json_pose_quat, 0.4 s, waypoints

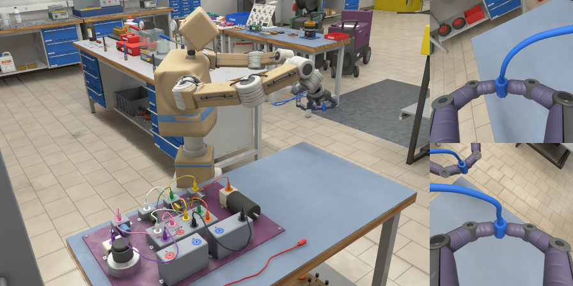R 590 -191 302, 38 59 -71, 92 -31 23, 9, tips 0 -15 130, 0 11 131. L 567 -66 256, 43 -67 -61, -90 -37 -23, 8, tips 0 13 128, 0 -12 130. Base. Camera 267 -1730 906, -8 89 -44, 100 7 -4
{"right": {"position": [0.590, -0.191, 0.302], "rotation": [0.125, -0.728, -0.572, -0.356], "gripper": 0.009, "thumb": [0.000, -0.015, 0.130], "index": [0.000, 0.011, 0.131]}, "left": {"position": [0.567, -0.066, 0.256], "rotation": [0.153, 0.717, -0.539, 0.415], "gripper": 0.008, "thumb": [0.000, 0.013, 0.128], "index": [0.000, -0.012, 0.130]}, "base": [0.000, 0.000, 0.000]}

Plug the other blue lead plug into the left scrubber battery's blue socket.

{"right": {"position": [0.590, -0.191, 0.303], "gripper": 0.000, "thumb": [0.000, -0.003, 0.124], "index": [0.000, -0.009, 0.116]}, "left": {"position": [0.567, -0.065, 0.256], "gripper": 0.000, "thumb": [0.000, -0.008, 0.112], "index": [0.000, 0.023, 0.100]}}
